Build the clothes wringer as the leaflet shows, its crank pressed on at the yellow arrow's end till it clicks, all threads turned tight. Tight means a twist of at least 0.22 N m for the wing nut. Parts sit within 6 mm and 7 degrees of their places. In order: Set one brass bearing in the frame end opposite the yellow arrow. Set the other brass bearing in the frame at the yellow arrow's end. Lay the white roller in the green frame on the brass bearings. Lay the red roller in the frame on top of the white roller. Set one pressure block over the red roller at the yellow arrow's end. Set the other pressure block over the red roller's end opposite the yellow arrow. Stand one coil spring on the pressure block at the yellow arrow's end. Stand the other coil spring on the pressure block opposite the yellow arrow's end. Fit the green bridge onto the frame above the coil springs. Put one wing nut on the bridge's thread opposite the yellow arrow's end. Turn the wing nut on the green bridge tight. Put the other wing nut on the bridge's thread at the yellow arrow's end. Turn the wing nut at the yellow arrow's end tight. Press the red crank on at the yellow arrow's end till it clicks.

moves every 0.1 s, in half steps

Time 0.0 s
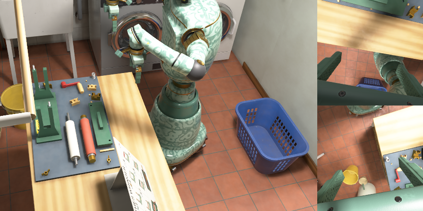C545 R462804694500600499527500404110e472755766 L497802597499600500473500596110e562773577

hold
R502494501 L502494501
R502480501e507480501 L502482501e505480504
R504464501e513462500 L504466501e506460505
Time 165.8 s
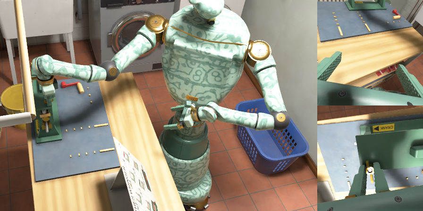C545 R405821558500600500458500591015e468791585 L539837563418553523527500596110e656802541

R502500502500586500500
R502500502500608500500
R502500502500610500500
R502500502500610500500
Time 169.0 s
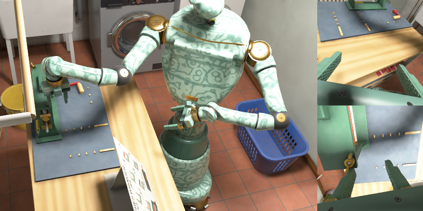C545 R414820557500600501591499542059e481786575 L539837563418553523527500596110e656802541

R459500530
R474500546
R492498551
R518498542
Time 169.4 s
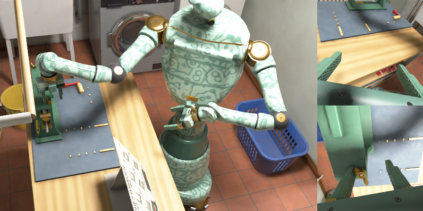C545 R409820563500600500591500542060e476786577 L539838563418553523527500596110e656802541

R540500524
R548500494
R543500468
R526500452
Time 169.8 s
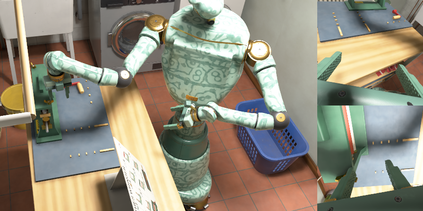C545 R415820565500600500591500542060e484789574 L539837563418553523527500596110e656802541

R506500450
R482498460
R461498480
R455500511
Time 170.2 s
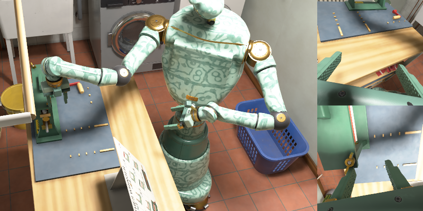C545 R414820557501600501591499542059e481786575 L539837563418553523527500596110e656802541

R459500539
R478500549
R496500550
R521500537
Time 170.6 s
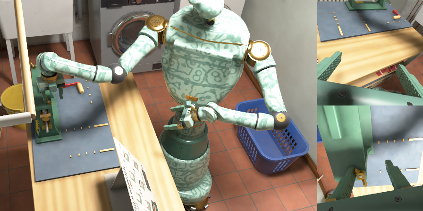C545 R409820565500600500591500542060e477787577 L539838563418553523527500596110e656802541

R541498521e538522485
R548498487
R543498460
R523500449
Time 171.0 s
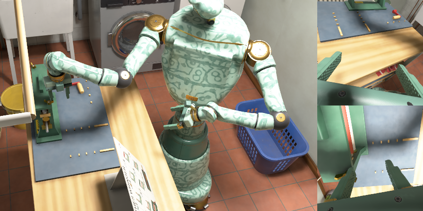C545 R417820564500600500591500541060e484790574 L539837563418553523527500596110e656802541

R501500453
R474500466
R458500485
R456500517
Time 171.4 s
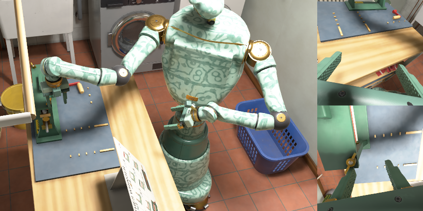C545 R413821557501600501591499542059e480786575 L539837563418553523527500596110e656802541

R462500545
R481500553
R502500549
R526500532
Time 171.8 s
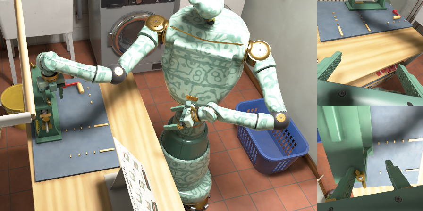C545 R409821565500600499591500542060e477788577 L539837563418553523527500596110e656802541

R542498515
R546498483
R541496457
R526484460
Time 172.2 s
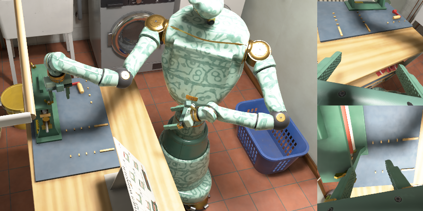C545 R417821564500600500591500541060e485789574 L539837563418553523527500596110e656802541

R508472479
R479472492
R455482493
R439494490
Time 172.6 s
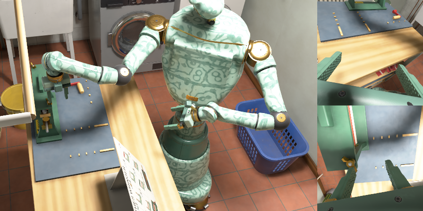C545 R414816560500600500591500542060e481784574 L539837563418553523527500596110e656802541

R437502489
R459502492
hold
R498498500
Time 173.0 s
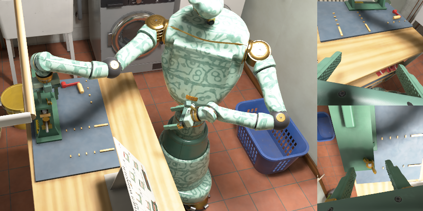C545 R405816558501600500591499542060e472780579 L539837563418553523527500596110e656802541

hold
hold
R500506500500488500500
R502514500500472500500
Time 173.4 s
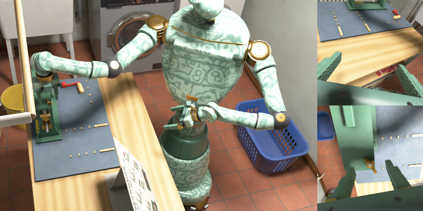C545 R405817558500600500589500545060e472781579 L539837563418553523527500596110e656802541

R502520500500460500500
R500522500500454500500
R500520500500458500500
R500516502500466500460
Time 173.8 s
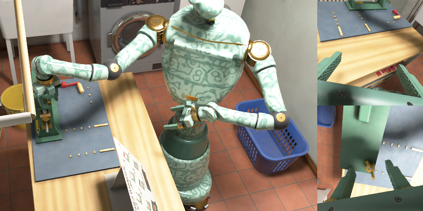C545 R405821558500600500574500567060e471785581 L539837563418553523527500596110e656802541

R502508502500482500460
R502502500500494500460
R500498500500500500481
R500498500500508500500
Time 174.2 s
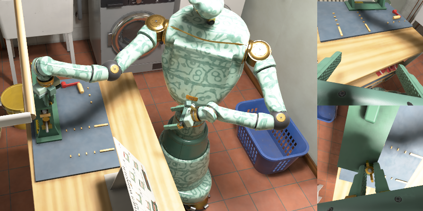C545 R405822558500600500566500575015e471786581 L539837563418553523527500596110e656802541

R500498500500548500500
R500498500500592500500
R500498500500616502500
R500498500500620502500
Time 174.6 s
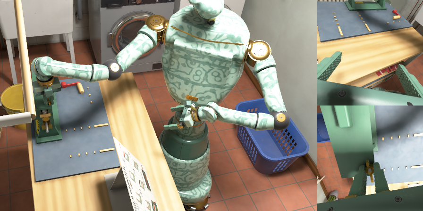C545 R405822558500600500595500530015e472784580 L539837563418553523527500596110e656802541

R500498500498620502500
R502498500498620502500
R502498500498620500500
R502498500500618500500
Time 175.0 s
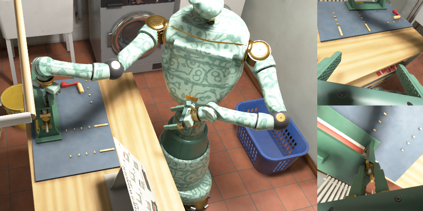C545 R405822558500600500585500447015e474780578 L539837563418553523527500596110e656802541

R502498500500618500500
R502498500500616500500e505490497
R502498500500596500500
R502498500500574502500
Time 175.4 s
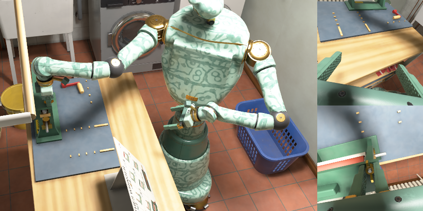C545 R405822558500600500522500402015e474777577 L539838563418553523527500596110e656803541

R502498498500562502500
R502498498500558500500
R502498498498558500500
R502498498498558500500
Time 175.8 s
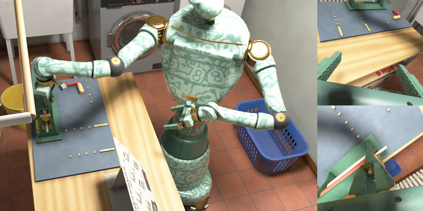C545 R405822558500600500479500402016e475776576 L539837563418553523527500596110e656802541

R502498498500558502500
R500498498500558502500
R500498498500560500500
R500498500500556500500
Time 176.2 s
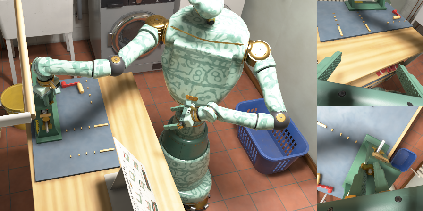C545 R405822558500600500442500419016e475774576 L539837563418553523527500596110e656802541

R500498500500538500500
hold
hold
hold
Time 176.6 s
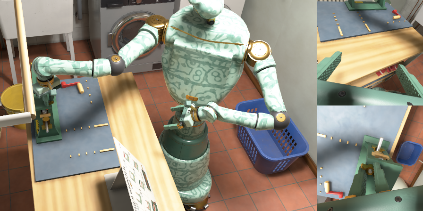C545 R405822558500600500430500428016e475773575 L539837563418553523527500596110e656802541

R500498498500504500540
R500498498500504500540
R500498500500504500540
R500500502500502500511
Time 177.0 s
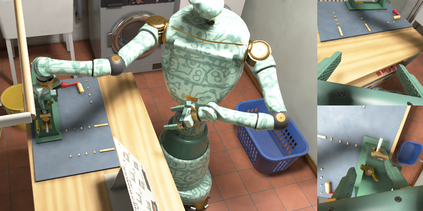C545 R405822558500600500429500429060e475773575 L539837563418553523527500596110e656802541

hold
hold
hold
hold
R502474502
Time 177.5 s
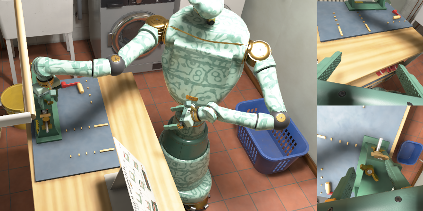C545 R405822558500600500429500429060e475773576 L539837563418553523527500596110e656802541

R504448503500496502500
R512432511498480508500
R522432521497462516500
R529446530498444520500
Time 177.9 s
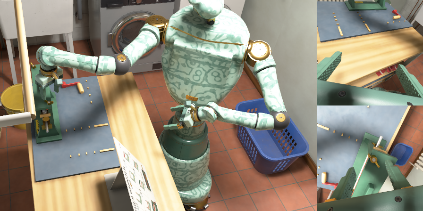C545 R408809561492600497443493418060e481769572 L539837563418553523527500596110e656802541

R531466537501434523474
R526488542506430520500
R517502546509428514500
R510512551512426511500
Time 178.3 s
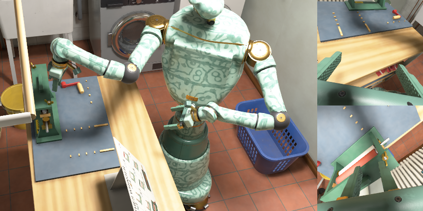C545 R413807569481598494492492401034e491776568 L539837563418553523527500596110e656802541

R508518553513428509500
R505520554515428507500e493554513
R503522556515428507500
R501524555515428505500
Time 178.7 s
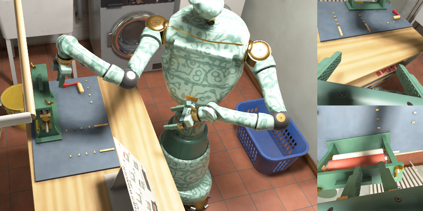C545 R414811581478597493543503410034e490787570 L539837563418553523527500596110e656803541

R501526555515428505500
R501528555517428506500
R501528555517428506500
R499528557518428504500
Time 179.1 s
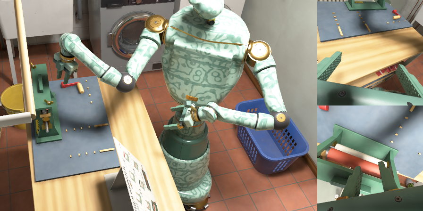C545 R414816590478597493578513439034e487796575 L539837563418553523527500596110e656803541

R499530557518428504500
R499532557516430503500
R499532555515430505500
R499530557515428505500e487528526
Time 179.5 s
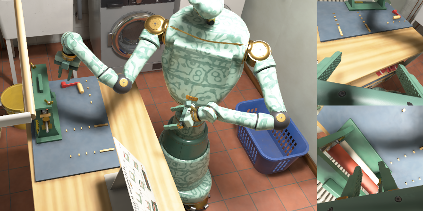C545 R413823602478597493597521487034e483805581 L539837563418553523527500596110e656803541

R499530557518428504500e488520520
R499530557518428504500e487518522
R499532557516428503500e486526530
R497530556516428503500e485528534
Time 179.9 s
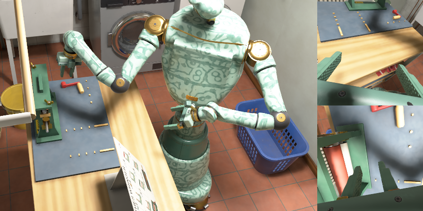C545 R413830615479598493586521546034e481810587 L539837563418553523527500596110e656802541

R497532556518428504500e487530534
R499532555516428503500e489528533
R499532555516428503500e488530538
R499532557516428501500e488528540
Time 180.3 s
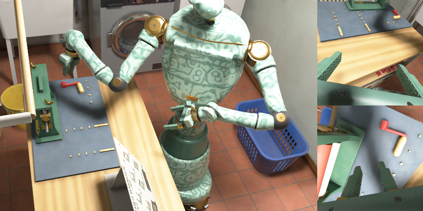C545 R413837627480598494551515585034e478816594 L539837563418553523527500596110e656802541

R497538556516428499500e486530546
R497544555516428493500
R499550555517430487500
R499558555517432479500
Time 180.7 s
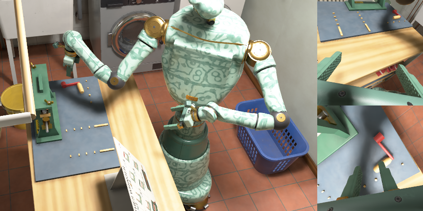C545 R412846637488599497509504599034e475822605 L539837563418553523527500596110e656802541

R498566551516436471500
R499570545514446462500
R499566536512456460500
R499552526509470465500
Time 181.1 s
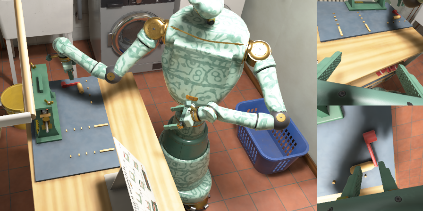C545 R412861647516598507466499594034e470825619 L539837563418553523527500596110e656802541

R498538518507480475500
R500520510505490487500
hold
hold
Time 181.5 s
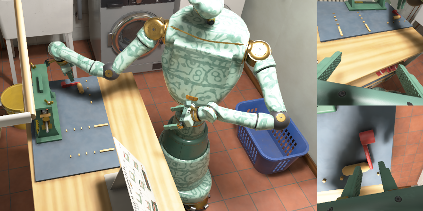C545 R412865649524596511460500592034e467824624 L539837563418553523527500596110e656802541

hold
R500518498498502502500
R501534496
R503542496
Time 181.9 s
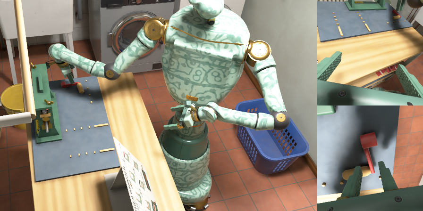C545 R412870648524597510460500592034e468826626 L539837563418553523527500596110e656802541

R502540498500500502500
R500536500
R500526502
R500514502
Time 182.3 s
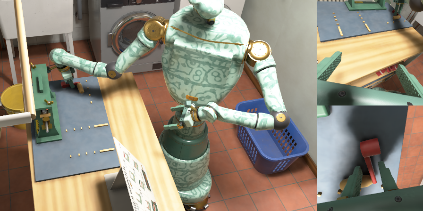C545 R412876648523597510461500592034e470829630 L539837563418553523527500596110e656802541

hold
hold
R500500500500500500467
R500500500
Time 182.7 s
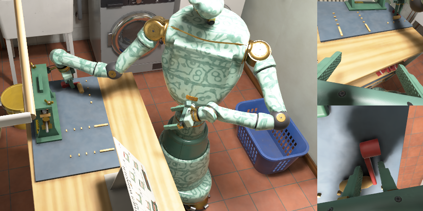C545 R412877648523597510460500592016e471829631 L539837563418553523527500596110e656802541

hold
hold
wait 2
R502472500499500504500
R505446497496502509500
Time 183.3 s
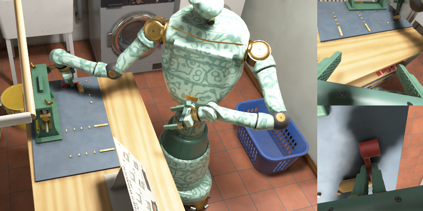C545 R412877648523597510460500592008e471829630 L539837563418553523527500596110e656802541

R513434478494502519500
R521436455490502529500
R531450427488502540500
R538466406484502548500
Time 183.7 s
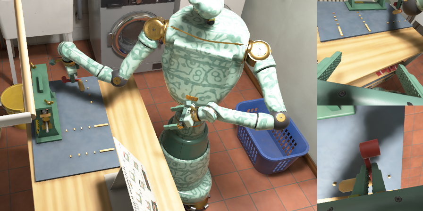C545 R416863640501600503462498593008e480832617 L539837563418553523527500596110e656802541

R538478391482502549500
R533480388482502547500e617548518
R526486385483502545500e605544548
R522490382481502543500
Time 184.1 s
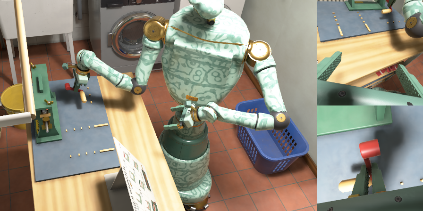C545 R422859617467594494466494594008e504841619 L539838563418553523527500596110e656803541

R520492380482500539500
R519492377482500537500
R515494378484500538500e550506524
R512496380484500538500e540502514
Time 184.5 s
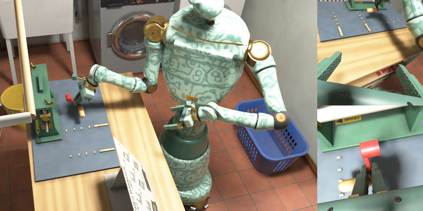C545 R425857592443581485468495595008e516844626 L539837563418553523527500596110e656802541

R512494380485500536500e517502518
R513494378485500536500e496504518
R513496378485500534500
R512498380485500534500
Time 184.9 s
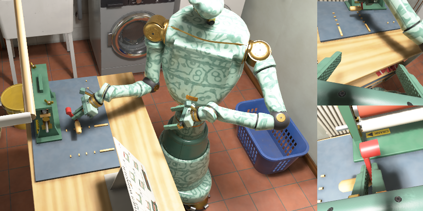C545 R426857568425563479471496596008e518845627 L539838563418553523527500596110e656803541

R504498380485498536500
R491504384485498536500
R469512400485498532500
R451522421489498526500
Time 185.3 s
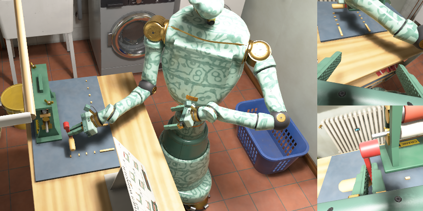C545 R424858545412540475472498596008e512842619 L539837563418553523527500596110e656803541

R432528445492498521500
R424530464492498517500
R429528479494498511500
R444524486496498507500
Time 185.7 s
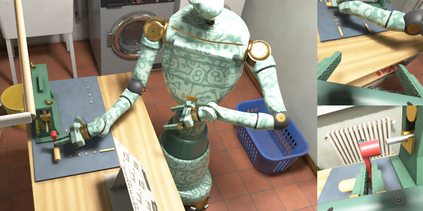C545 R409864536408528473472500596008e498838612 L539837563418553523527500596110e656803541

R468512496
R490504500
hold
R500498500
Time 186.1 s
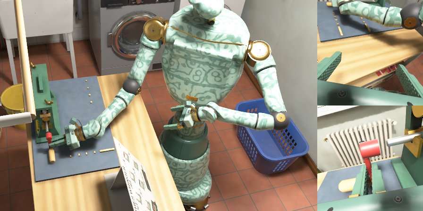C545 R405866536408526472471500596008e494836610 L539837563418553523527500596110e656803541

hold
hold
R494496509498500500500
R489490516
